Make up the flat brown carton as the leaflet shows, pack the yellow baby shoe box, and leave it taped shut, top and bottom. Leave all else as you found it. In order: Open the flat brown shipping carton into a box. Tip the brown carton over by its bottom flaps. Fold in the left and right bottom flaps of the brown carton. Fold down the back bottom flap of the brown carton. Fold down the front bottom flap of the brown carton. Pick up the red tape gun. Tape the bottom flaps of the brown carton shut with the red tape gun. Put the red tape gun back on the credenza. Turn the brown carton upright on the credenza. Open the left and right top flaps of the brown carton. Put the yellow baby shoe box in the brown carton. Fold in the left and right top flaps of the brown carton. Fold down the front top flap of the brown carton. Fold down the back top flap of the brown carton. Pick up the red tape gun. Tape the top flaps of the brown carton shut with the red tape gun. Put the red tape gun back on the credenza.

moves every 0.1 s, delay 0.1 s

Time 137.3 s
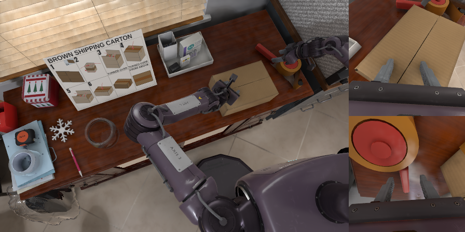C574 R631754404464586535431500427055e682671313 L569741356549570552573500432056e480649289

R496508504500501500500
R493515507
R492519508500501500500
R492519508
R492519507500501500500
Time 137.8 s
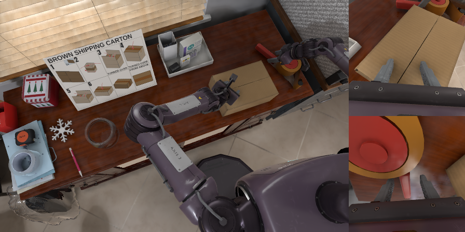C574 R629761407464587535430500428055e677675315 L569741356549570552573500432056e480649289

R493517507
R495510504501501499500
hold
hold
R500498499500500500460
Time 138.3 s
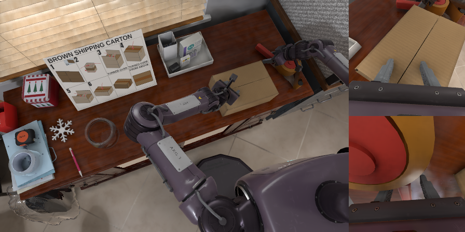C574 R626767410465587536429501429055e670678318 L569741356549570552573500432056e480649289

R500499499500500500460
R499499499500500500460
hold
R500499499500500500460
R500499499500500500468
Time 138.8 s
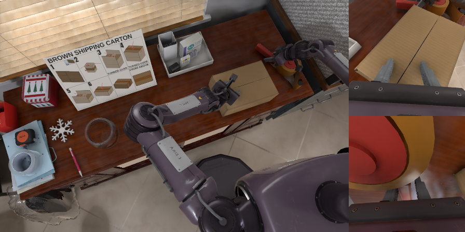C574 R626767410465587536429500429025e670678318 L569741356549570552573500432056e480649289

hold
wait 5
R499499501
hold
hold
hold
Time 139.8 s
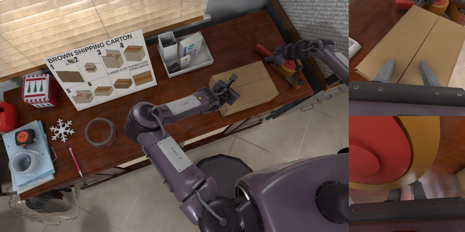C574 R626767410464586536429500429022e669678318 L569741356549570552573500432056e480649289

R499484499
R500468498
R503456493e520481496
R504450488e523479494
R505448485500500500500e523479492
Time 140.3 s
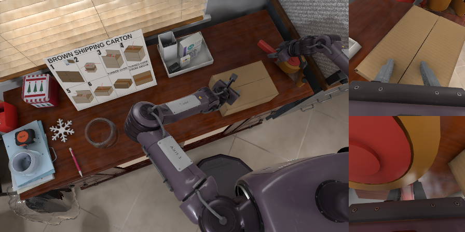C574 R627753409464586536429500429022e679671315 L569741356549570552573500432056e480649289

R504450486501500500500
R503455487503500501500
R502459488505501503500
R502465490509501504500
R502469491512501505500
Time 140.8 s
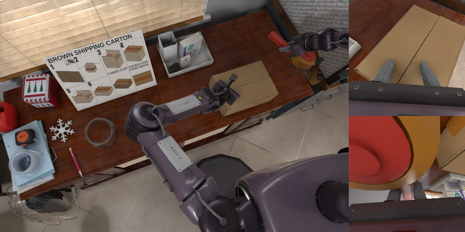C574 R629730402462583541428502431022e690663308 L569741356549570552573500432056e480649289

R501473491514502507500
R500475492515502507500
R500475492516502507500
R500475492516503507500
R500475491515503507500
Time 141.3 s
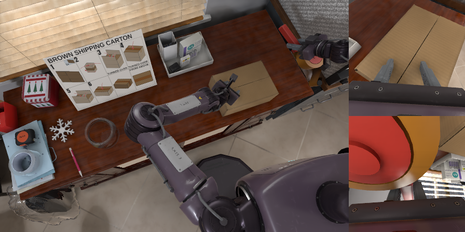C574 R630716398454563563425511435022e702653293 L569741356549570552573500432056e480649289

R501474491516502508500
R501474491516502508500
R500474491516502507500
R500474491516502507500
R501474491516503508500
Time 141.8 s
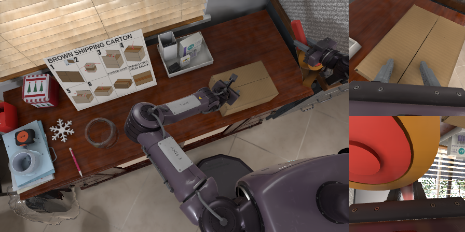C574 R630702394450533580420517443022e706642285 L569741356549570552573500432056e480649289

R501474491516503508500
R502474490516503507500
R502473490516503507500
R501473489516502508500
R501474489517502508500
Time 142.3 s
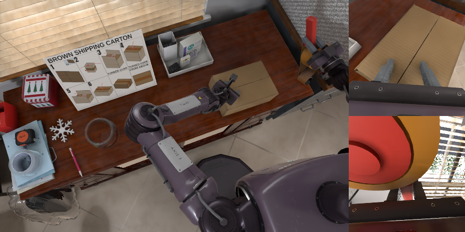C574 R632687388452496588414520454022e706644285 L569741356549570552573500432056e480649289

R502474489517503508500
R502474489516503508500
R502474488516502508500
R502474488516502508500
R502476489515503507500
